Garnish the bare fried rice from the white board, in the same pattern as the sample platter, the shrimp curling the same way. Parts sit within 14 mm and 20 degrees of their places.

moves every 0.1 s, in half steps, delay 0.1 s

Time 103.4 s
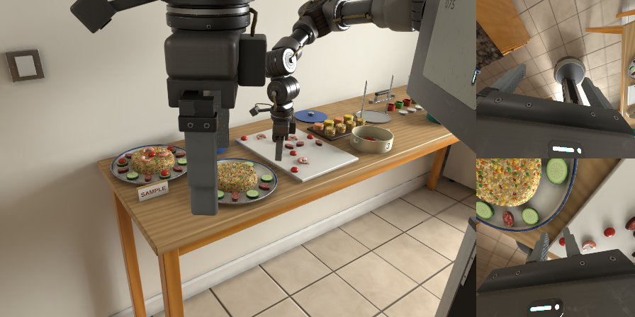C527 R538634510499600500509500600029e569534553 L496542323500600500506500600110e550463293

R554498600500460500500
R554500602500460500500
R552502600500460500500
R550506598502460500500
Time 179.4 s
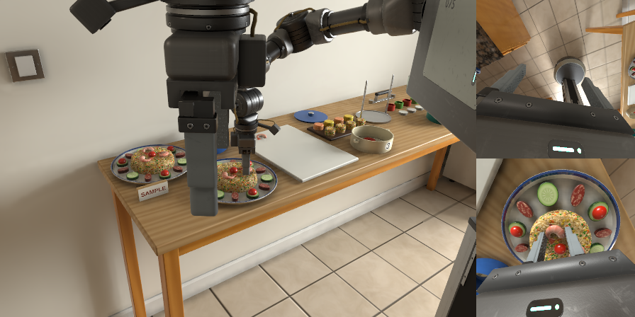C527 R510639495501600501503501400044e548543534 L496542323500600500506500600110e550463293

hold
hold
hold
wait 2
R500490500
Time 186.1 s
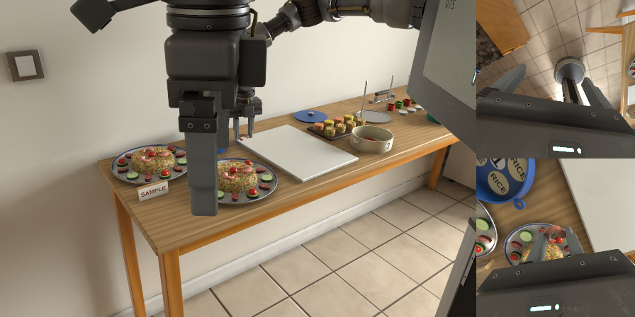C527 R508627528500600500594500534037e557526546 L496542323500600500506500600110e550463293

R460508406500482500500
R465510419500482500500
R473512437500484502500
R482512457498488502500
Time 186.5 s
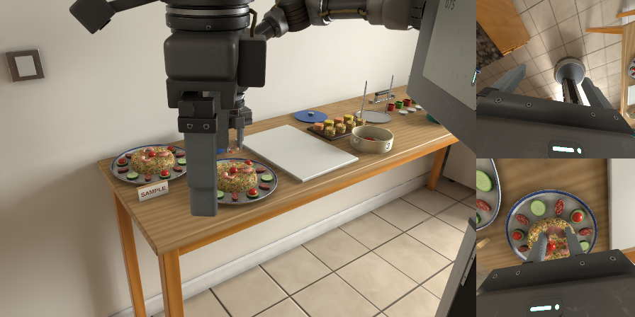C527 R500629509500600500589500546037e545528535 L496542322500600500506500600110e550463293

R489512474498490500500
R496508490
hold
R500500500
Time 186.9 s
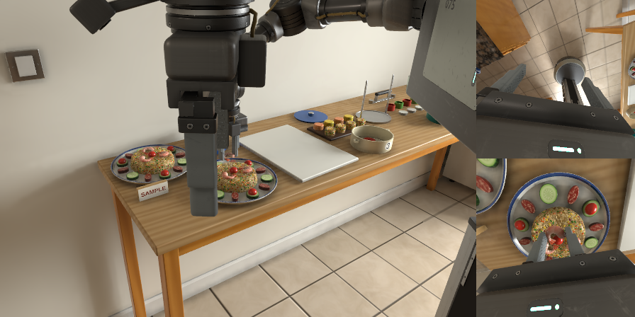C527 R497631502500600499585500552037e541530530 L496542323500600500506500600110e550463293

hold
hold
R500514500502500500500
R500528502
R500534502
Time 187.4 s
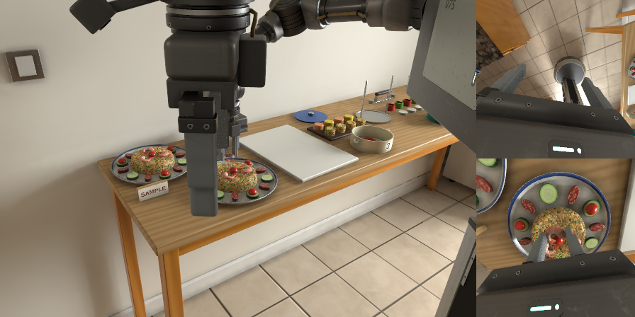C527 R497632502500600500585500552037e541530529 L496542323500600500506500600110e550463293

R500530502
R500522500
R500510500500498500510
R500502500500500500507
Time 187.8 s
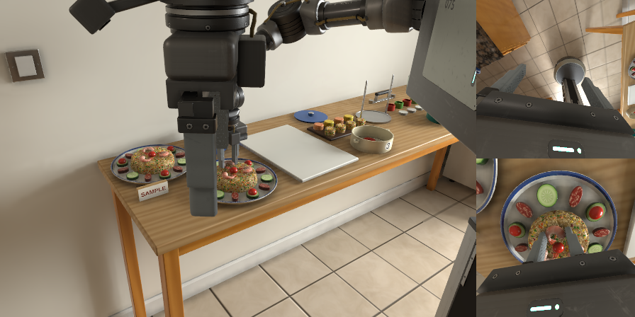C527 R497639503500600500585500552037e541534528 L496542323500600500506500600110e550463293

hold
hold
hold
hold
R502488500
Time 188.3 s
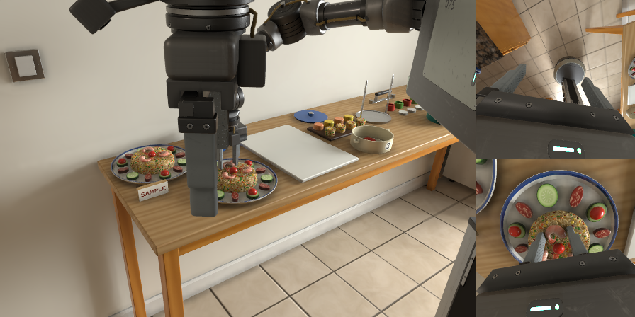C527 R497639503500600500585500552044e540535528 L496542323500600500506500600110e550463293

R502476500500498500500
R504458502
R510442504500500500540
R524428511500500500540e521448535
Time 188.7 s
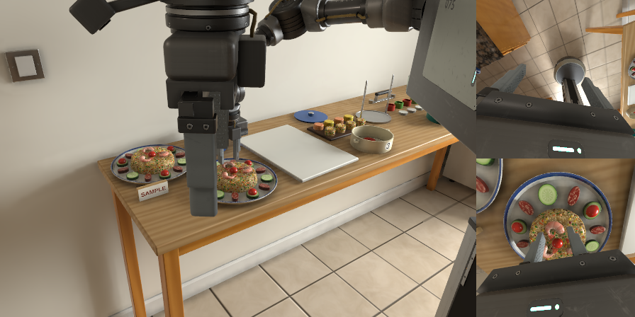C527 R497633503500600500585500553044e541532529 L496543322500600500506500600110e550463293

R541420516500500500540
R553416522500500500540
R559418524500500500539
R563424528
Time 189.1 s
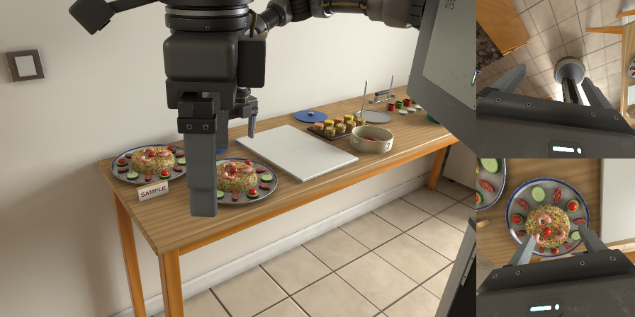C527 R506616506499600500585501553092e548521538 L496543322500600500506500600110e550463293

R565428527e558454550
R565432527e558446544
R565438527e558450538
R561448526e555464534
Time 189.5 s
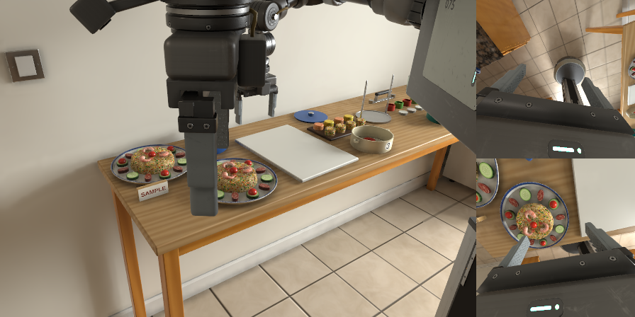C527 R519601512499600500585501553110e560511549 L496542323500600500506500600110e550464293

R551464522e545476524
R535480517e531482515
R522492509e518486507
R510498504
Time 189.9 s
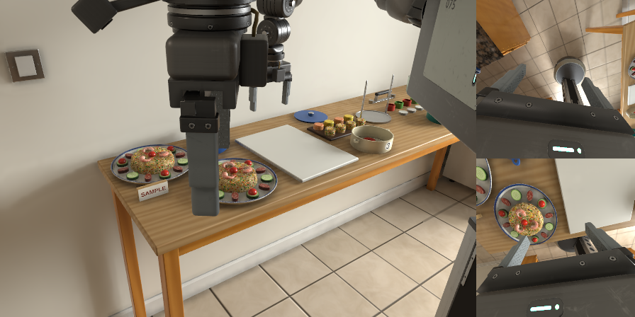C527 R529595516499600500585500553110e570505554 L496542323500600500506500600110e550464293

hold
R500500500
hold
hold
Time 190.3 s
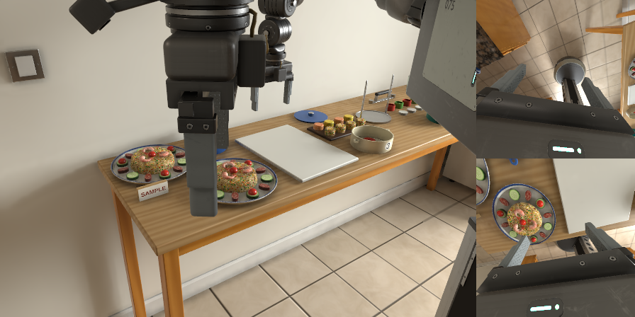C527 R530595516500600500585500553110e571504555 L496542322500600500506500600110e550464293

hold
hold
hold
hold
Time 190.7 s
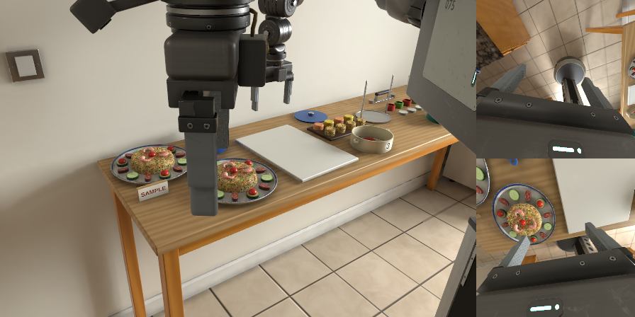C527 R530595516500600500585500553110e571504555 L496542323500600500506500600110e550464293

hold
hold
hold
hold
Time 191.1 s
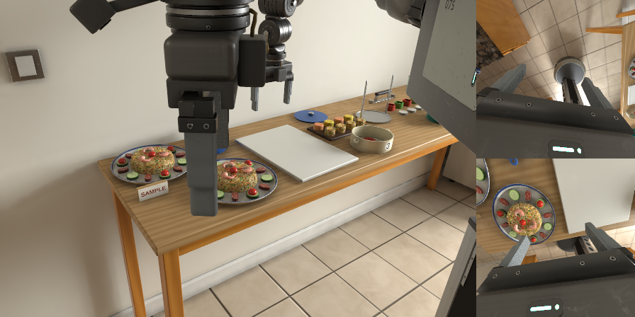C527 R530595516500600500585500553110e571504555 L496542323500600500506500600110e550464293

done
